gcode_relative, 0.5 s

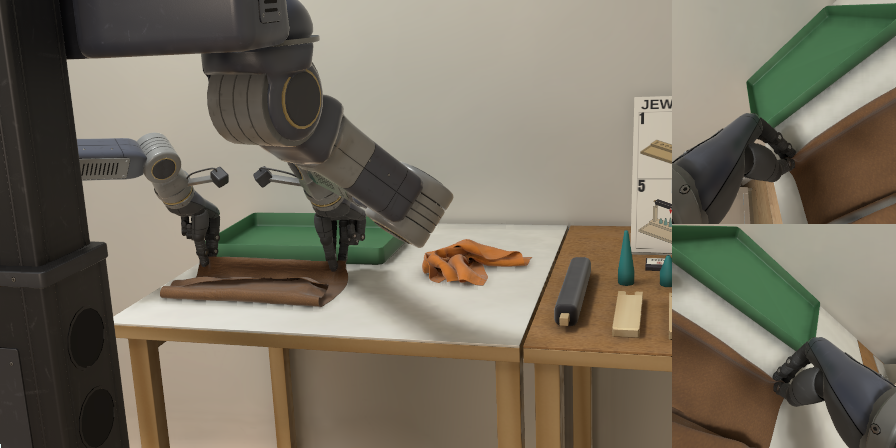R 634 -73 816, 0 0 -100, 100 -1 0, 0, tips 15 37 125, 23 50 126, 6 50 126, -9 40 59, -21 40 53. L 635 178 816, 0 0 -100, -100 0 0, 0, tips 15 -37 125, 25 -48 125, 8 -49 127, -10 -40 59, -21 -40 54. Base. Camera -895 -644 1281, 91 34 -24, 33 -94 -7

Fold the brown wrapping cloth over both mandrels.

T1 G91 G1 X-75.6 Y-0.4 Z40.8 A-0.1 B0.2 C0.5 S0.0
T1 M100 (ring) -1.0 0.7 -1.5
T1 M100 (little) -0.2 0.4 -1.4
T2 G91 G1 X-75.6 Y0.5 Z40.9
T2 M100 (ring) 0.1 -1.0 -1.8
T2 M100 (little) -0.7 -2.0 -1.7
